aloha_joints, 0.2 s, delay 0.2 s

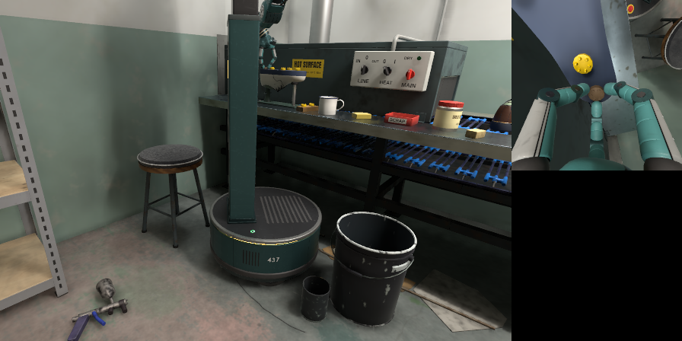R joints -101 45 52 -39 -108 -78, 43 508 883, -1 0 -100, -99 16 1, 27, tips 0 -22 152, 19 11 152, -19 11 152. Torso joints 703. Base. Camera -197 -1219 910, 11 93 -35, 99 -11 3
[-1.770, 0.779, 0.907, -0.678, -1.884, -1.362, 0.18, 0.000, -0.022, 0.152, 0.019, 0.011, 0.152, -0.019, 0.011, 0.152, 0.703, 0.000, 0.000, 0.000]

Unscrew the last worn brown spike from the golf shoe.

[-1.767, 0.818, 0.823, -0.659, -1.911, -1.260, 0.05, 0.000, -0.016, 0.149, 0.010, 0.005, 0.147, -0.011, 0.006, 0.148, 0.703, 0.000, 0.000, 0.000]
